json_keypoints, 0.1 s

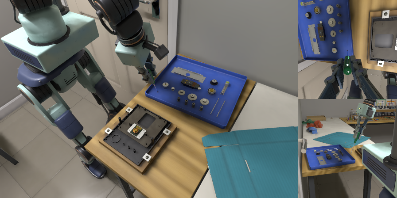R 428 46 160, 0 33 -94, 18 -93 -33, 16. Base. Camera 701 -335 585, -39 52 -75, 84 54 -6
{"arm": {"points": [428.3, 5.9, 273.2, 424.7, 62.4, 165.9, 431.2, 29.0, 154.1]}, "base": [0.0, 0.0, 0.000]}

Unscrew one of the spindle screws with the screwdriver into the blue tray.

{"arm": {"points": [423.2, 14.9, 240.0, 422.6, 72.2, 134.0, 423.2, 53.9, 126.0]}, "base": [0.0, -0.1, 0.000]}
